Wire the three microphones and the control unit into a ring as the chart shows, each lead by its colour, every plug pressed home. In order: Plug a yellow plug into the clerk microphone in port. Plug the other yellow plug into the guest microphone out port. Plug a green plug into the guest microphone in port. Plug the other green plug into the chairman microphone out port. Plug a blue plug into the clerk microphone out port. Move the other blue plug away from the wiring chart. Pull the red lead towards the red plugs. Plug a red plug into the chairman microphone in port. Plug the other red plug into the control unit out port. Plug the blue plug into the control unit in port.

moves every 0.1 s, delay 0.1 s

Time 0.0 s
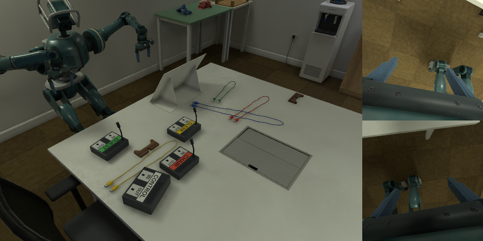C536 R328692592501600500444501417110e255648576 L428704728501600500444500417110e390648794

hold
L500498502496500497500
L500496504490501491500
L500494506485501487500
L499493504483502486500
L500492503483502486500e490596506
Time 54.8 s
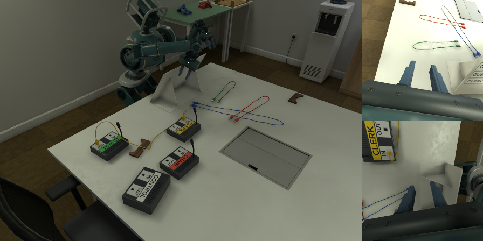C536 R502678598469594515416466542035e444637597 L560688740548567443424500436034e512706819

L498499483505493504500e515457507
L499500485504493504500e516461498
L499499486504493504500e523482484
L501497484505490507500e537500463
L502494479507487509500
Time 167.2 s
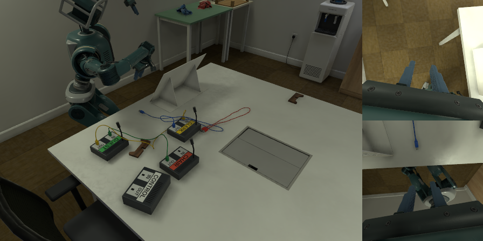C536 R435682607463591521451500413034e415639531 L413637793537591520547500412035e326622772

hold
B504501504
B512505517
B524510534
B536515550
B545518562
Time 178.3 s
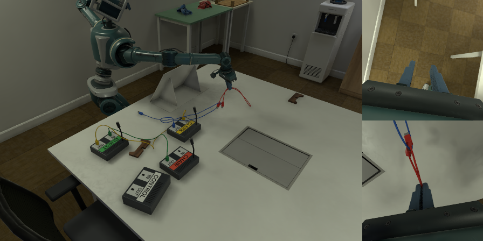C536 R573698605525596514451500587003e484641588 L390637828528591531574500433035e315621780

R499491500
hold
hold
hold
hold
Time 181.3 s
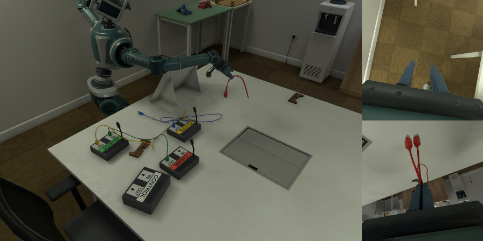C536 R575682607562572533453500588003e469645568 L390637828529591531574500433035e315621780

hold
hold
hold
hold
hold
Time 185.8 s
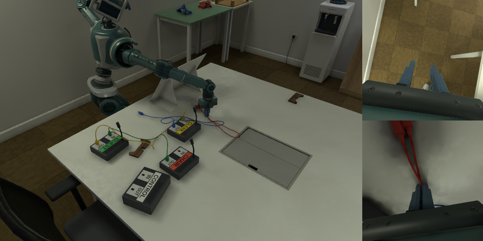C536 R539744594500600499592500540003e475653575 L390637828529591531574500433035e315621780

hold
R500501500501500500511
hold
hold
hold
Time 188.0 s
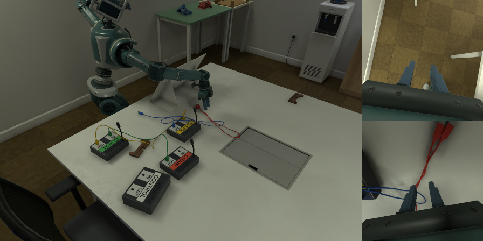C536 R539729596519598493536500593028e465653565 L390637828528591531574500433035e315621780

R500497506499469492503
R500497507500468492500
R500497507501468492500
R499497508502469492500
R499497508503469492500
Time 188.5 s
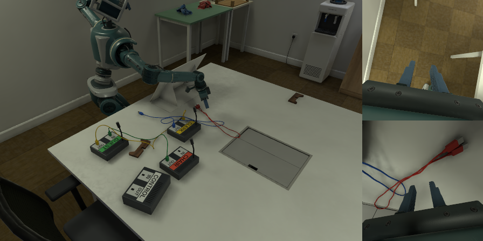C536 R539728599532595505485500599031e459654561 L390637828529591531574500433035e315621780

R498496509504468492500
R498496509504468492500
R497496509505468493500
R497497509506467494500
R496496509507467494500
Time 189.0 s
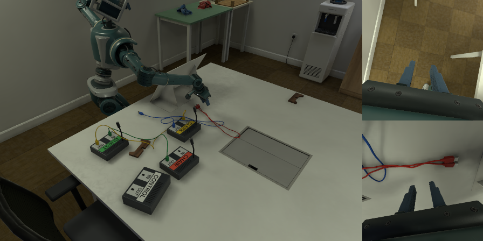C536 R538726604535589530434500575031e453655558 L390637828529591531574500433035e315621780

R495496509507468495500
R495496509508468496500
R495497509508467497503
R494497508509467497500
R493497507509468498500
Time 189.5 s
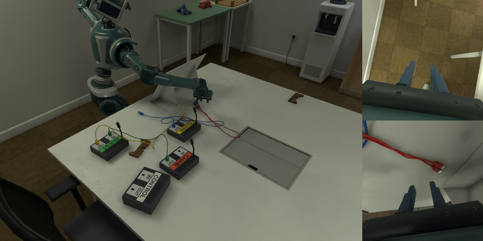C536 R536724608515581556404499527034e458654561 L390637828529591531574500433035e315621780

R493498506509468499500e530498522
R493501506508469500500e532499528
R495511505506474500500
R496521503505481501500
R497517501503490501500
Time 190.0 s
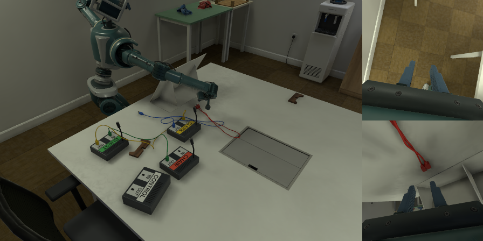C536 R532725611482572566404500473034e474655573 L390637828529591531574500433035e315621780

R499507500
hold
hold
R497506509499496500487
R494511518500493500500
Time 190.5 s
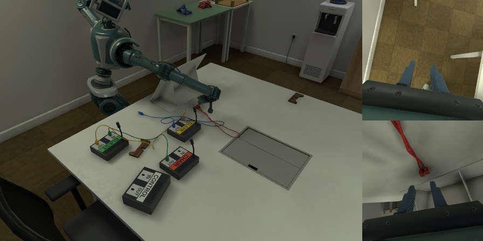C536 R532730611475570566406500465034e478658578 L390637828529591531574500433035e315621780

R492514524500492500500
R493514522500493499500
R494514519500494499500
R496514514500495500479
R498512508
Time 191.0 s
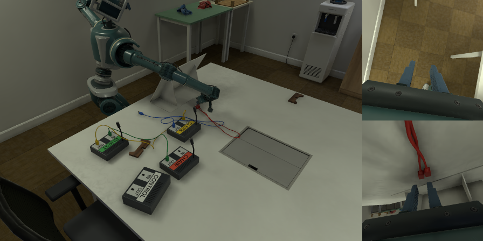C536 R528737622467571562412500453017e482661584 L390637828528591531574500433035e315621780

R499511503500499500500
R500507500
R500503500
hold
hold
R500502499
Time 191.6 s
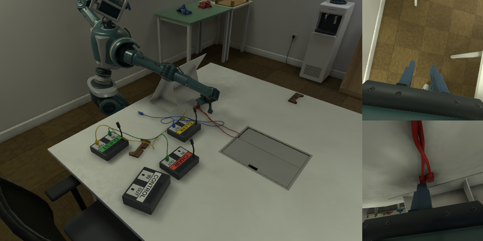C536 R528741624465570562413500451000e483663585 L390637828529591531574500433035e315621780

R500503499
R500504500
hold
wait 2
R504503501
R509503504
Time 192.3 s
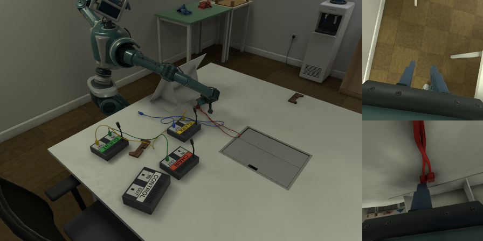C536 R528741624465570562413501451000e483663586 L390637828529591531574500433035e315621780

R511503506
R511501507
R509498506
R505491503500500500510
R501485492
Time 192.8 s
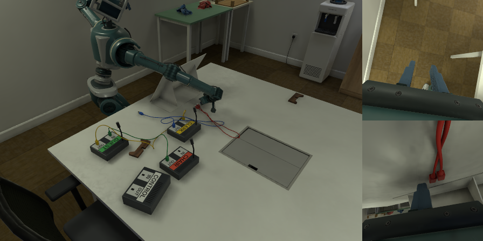C536 R533740627465570562413500451003e486665591 L391637828528591531574500433035e315621780

R498483482500500500518
R496485473
R495487470500500500515
R494488468
R494488469
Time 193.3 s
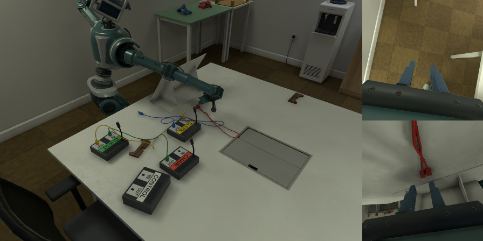C536 R531733615465571562413500451034e483661585 L390637828528591531574500433035e315621780

R496492480
hold
hold
hold
R496506508500502500487e497495496
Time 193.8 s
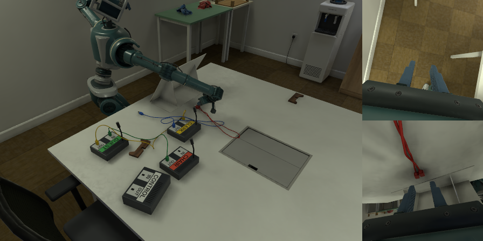C536 R530730608465571562413500451034e481660582 L390637828529591531574500433035e315621780

R491512516500504500500
R488514520500505500500
R488514519500505500500
R491513516500505500500
R493513513500504500479
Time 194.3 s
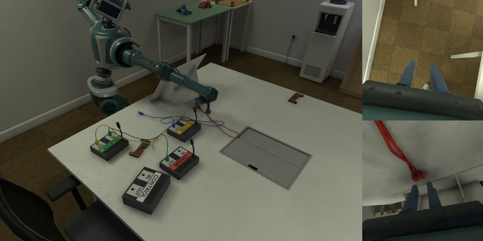C536 R525736617470571564410500457021e478658578 L390637828528591531574500433035e315621780

R496512507
R499511503
R500507500
hold
hold
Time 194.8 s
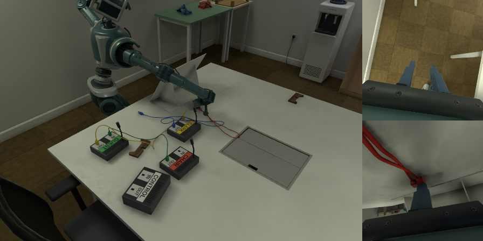C536 R524741619472571565408500460000e477660577 L390637828529591531574500433035e315621780

R500502500
R500504500
R500504500
hold
hold
R495504497
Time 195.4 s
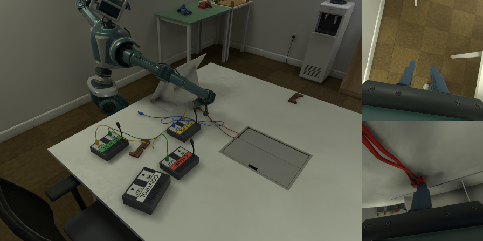C536 R524741619472570565408501460000e477660578 L390637828529591531574500433035e315621780

R490503495
R487503494
R488503494
R489500495
R491496496499500501510
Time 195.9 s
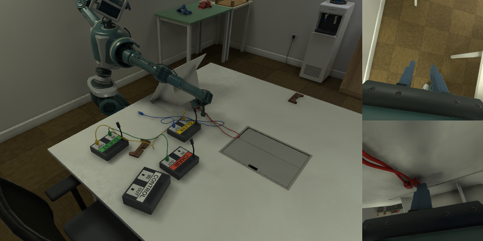C536 R519741617472571565408500460000e473659573 L390637828529591531574500433035e315621780

R500488497500500500508
R508482496500500500517
R518482493
R525485491500500500524
R528487491
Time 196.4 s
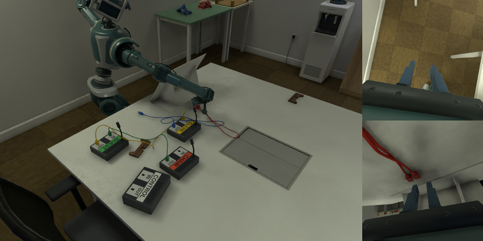C536 R523734614472571565408500460024e473657572 L390637828529591531574500433035e315621780

R526487492
R517492495
R507497498
hold
hold
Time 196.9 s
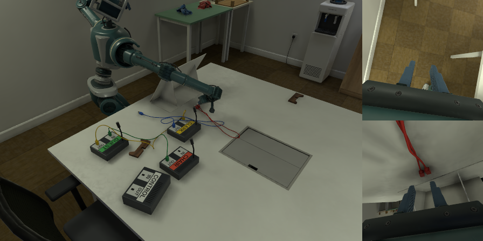C536 R532730611472571565408500460034e479659580 L390637828528591531574500433035e315621780

R493506506500502500486e495495493
R486512511500504500500
R482514514500505500500
R483513513500506500500
R486513511500505500500
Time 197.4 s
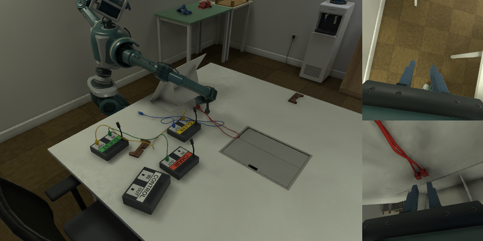C536 R526734616476571567406500465020e476658575 L390637828529591531574500433035e315621780

R489513508500504500480
R494513505
R498511502
R500507501
hold
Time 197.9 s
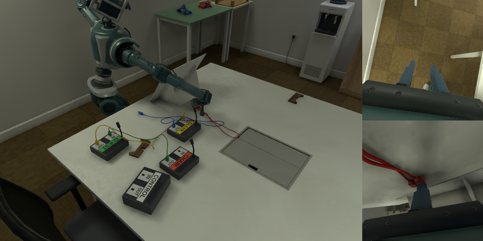C536 R523741619479571568405500470000e473658573 L390637828528591531574500433035e315621780

hold
hold
R500502499
R501503499
R500504500
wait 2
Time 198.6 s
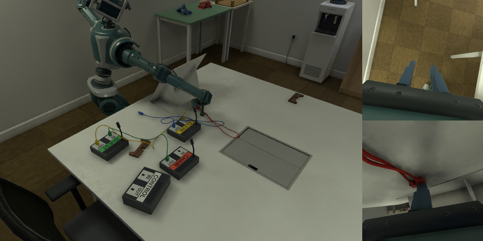C536 R523741619479570568405501470000e474659573 L390637828529591531574500433035e315621780

hold
R494503497
R489503495
R486503494
R487500496499500501510
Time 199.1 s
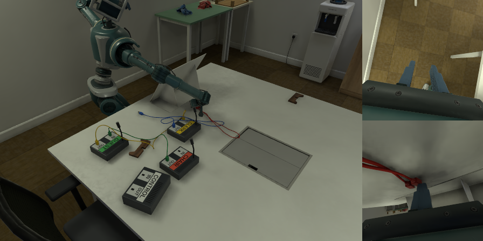C536 R520741618479570568405501470000e472658571 L390637828529591531574500433035e315621780

R491493496499500501506
R501484497500500500517
R515480493
R525482488500499500529
R531484486
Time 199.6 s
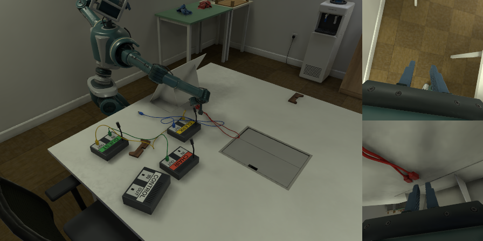C536 R523734614479571568405500470024e470657570 L390637828529591531574500433035e315621780

R529486487
R518491492
hold
hold
hold
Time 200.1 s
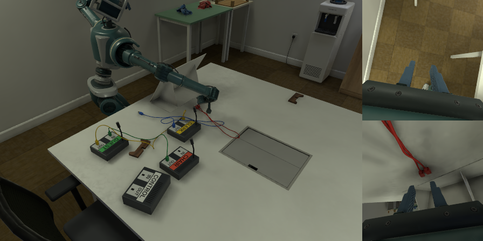C536 R531730611478571567405500469035e475658575 L390637828528591531574500433035e315621780

R500500500
R499501501500501500486
R494506506
R488511512e497497495
R485514515
R485514515
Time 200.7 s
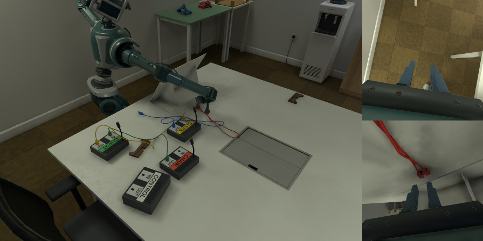C536 R529732613479571568405500470021e474657574 L390637828528591531574500433035e315621780

R487514511
R491513508500499501480
R495512505
R498511503500500500500
R500507500
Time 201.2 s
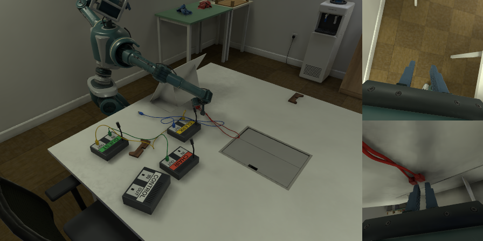C536 R523740619478570567405500469004e474658573 L390637828528591531574500433035e315621780

hold
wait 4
R500502500
R500504500
hold
hold
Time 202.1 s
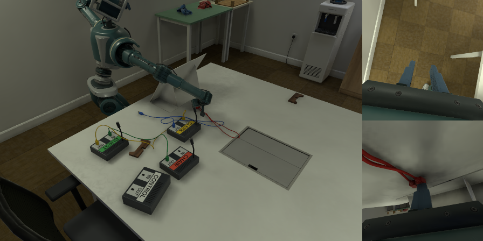C536 R523741619479570568405500470000e474659573 L390637828529591531574500433035e315621780

hold
R494504498
R488503496
R485503495
R487501495499500500510
R491494496499500501506
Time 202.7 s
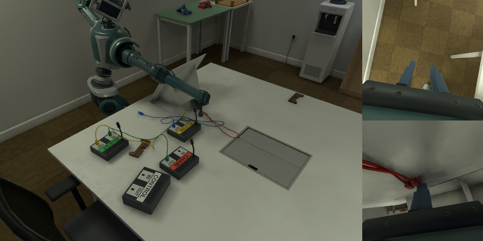C536 R520741618479570568405501470000e471658571 L390637828529591531574500433035e315621780

R501484497500500500518
R515479494
R525481489500499500527
R530484487
R529486488
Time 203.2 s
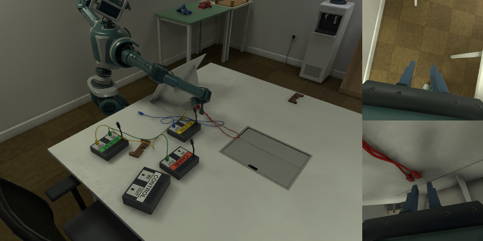C536 R523734614479571568405500470025e470657570 L390637828529591531574500433035e315621780

R518491492
hold
hold
hold
R492505508500495500497
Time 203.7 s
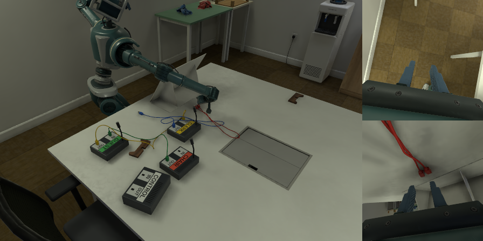C536 R531730611478571567405500469034e475658575 L390637828528591531574500433035e315621780

R485510516500490500494
R481513520500487500500e505499506
R480513519500487500491
R480513520500487500500
R481513518500487500500
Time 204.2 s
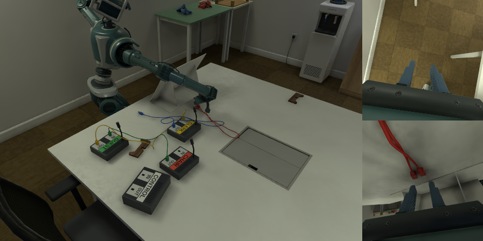C536 R524735618468570563411500454025e477658577 L390637828529591531574500433035e315621780

R486513514500490500500
R492514510500494500500
R496514505
R499512502500499500504
R503508498
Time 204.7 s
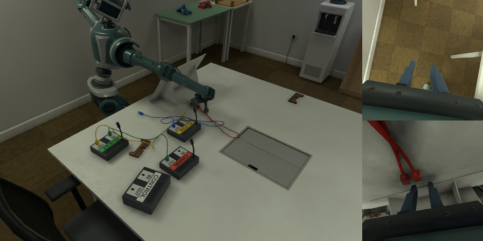C536 R517742625458570558419500441025e480660580 L390637828528591531574500433035e315621780

R507503497500500500503
R509501495
R508500495
R507499494
R506497494
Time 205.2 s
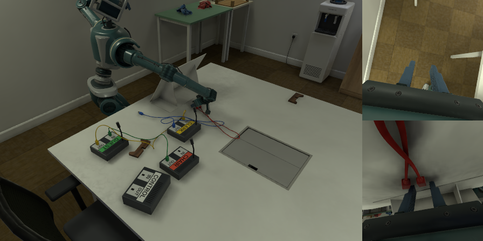C536 R520743623458570558419500441032e482662584 L390637828529591531574500433035e315621780

R505489493
R505482491500500500503
R509479484
R514480478
R516480474
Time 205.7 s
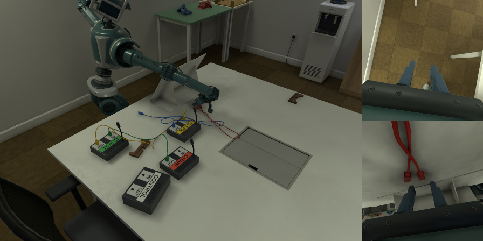C536 R524737618458570558419500441035e481661583 L390637828529591531574500433035e315621780

R515482476
R509489485
R504496495
hold
hold
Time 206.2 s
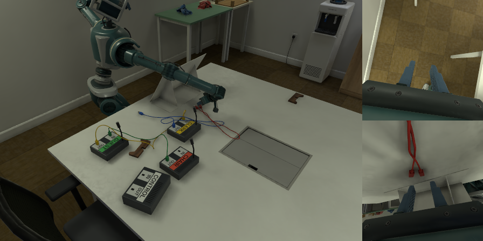C536 R530730609458570558419500441035e484662587 L390637828528591531574500433035e315621780

R494512508
R489522516500500500488e495499494
R487525519e497500495
R489521516e497500497
R491518513
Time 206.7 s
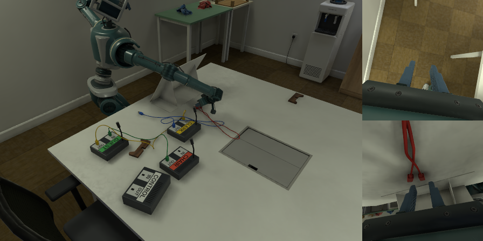C536 R526737614458570557419500441024e483662586 L390637828529591531574500433035e315621780

R493514509
R496508505
R497507503499499500492
R499507503
hold
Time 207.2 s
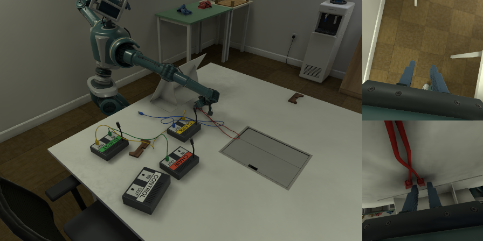C536 R523741618458570558419501441016e482663585 L390637828529591531574500433035e315621780

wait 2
R500500500500500500497
R500500500500500500496
R500500500500500500509
R500501499500500500490
R500502499
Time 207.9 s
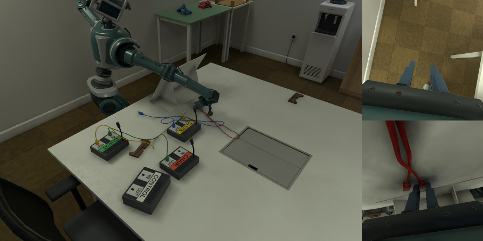C536 R523743618458571557419500441015e483663586 L390637828528591531574500433035e315621780

R500504500
R500507500
R500510500
hold
hold
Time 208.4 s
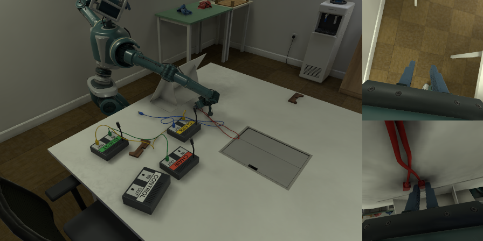C536 R523743618458570558420500441014e483664587 L390637828529591531574500433035e315621780

hold
R500507500
R500504500
hold
R500503500
hold
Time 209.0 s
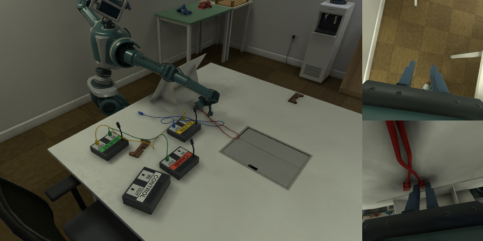C536 R523743618458570557420500441014e483664586 L390637828529591531574500433035e315621780

hold
R500484499
R499463499
R499444500
R499436500
R499432499
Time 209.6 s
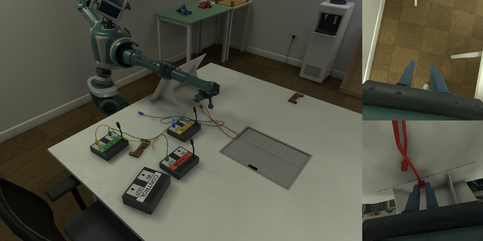C536 R523726618459571557419500441014e479657579 L390637828528591531574500433035e315621780

R499436499e487481487
R499460499
R499485500
hold
hold
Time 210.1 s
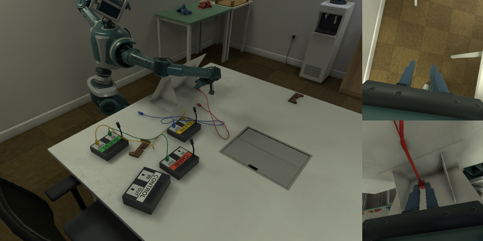C536 R523705618458570557419500441014e474649573 L390637828528591531574500433035e315621780

hold
hold
hold
B494498495
B481494484
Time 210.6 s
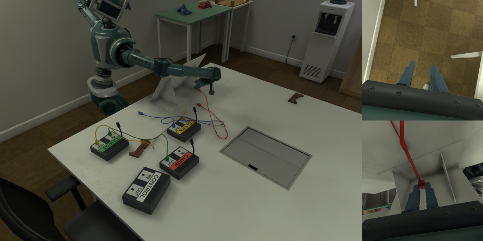C536 R523705618458570558419500441014e474649573 L390637828528591531574500433035e315621780

B468489473
B464488469
B472490476
hold
R502500503499499500500
